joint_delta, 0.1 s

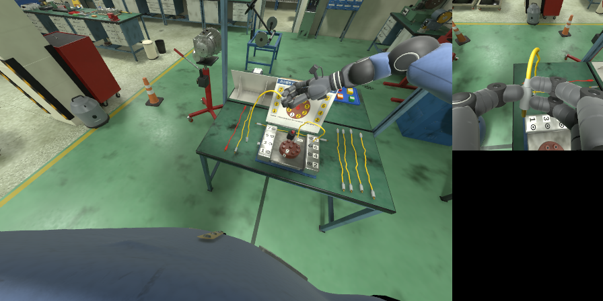R joints 87 49 -82 112 -47 17 167, 755 -16 1316, 8 78 -63, 99 -11 -1, 7, tips 0 -17 159, 15 12 161, -15 13 161. Torso joints 907. Base. Head 20 53. Camera 127 18 1714, 56 21 -80, 35 -94 -1

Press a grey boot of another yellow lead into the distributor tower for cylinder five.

R487483493453515486485493t500520486i500484490m500485492 T501 B500500500
